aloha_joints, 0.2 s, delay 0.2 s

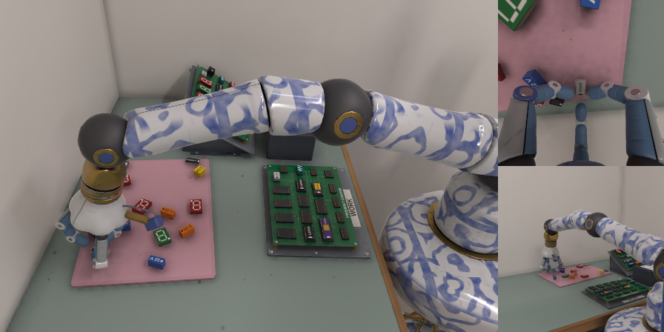R joints -5 67 9 35 -14 65 -40, 765 82 21, 25 -4 -97, 60 79 12, 23, tips 0 -20 132, 17 10 133, -17 10 132. Torso joints 483. Base. Camera 526 540 594, -3 -78 -63, -100 0 6
[-0.094, 1.166, 0.164, 0.610, -0.251, 1.129, -0.691, 0.16, 0.000, -0.020, 0.132, 0.017, 0.010, 0.133, -0.017, 0.010, 0.132, 0.483, 0.000, 0.000, 0.000]

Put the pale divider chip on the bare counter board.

[-0.093, 1.174, 0.163, 0.622, -0.251, 1.110, -0.689, 0.16, 0.000, -0.019, 0.132, 0.016, 0.010, 0.133, -0.016, 0.010, 0.132, 0.483, 0.000, 0.000, 0.000]
